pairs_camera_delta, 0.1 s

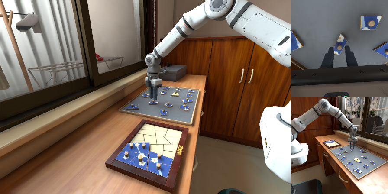R 49 2 846, 3 93 37, 52 30 -80, 26. Camera 369, -3 -93 -37

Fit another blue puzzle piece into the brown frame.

position x=+0 y=+2 z=+0 rotation rx=+0.1 ry=+0.0 rz=+0.0
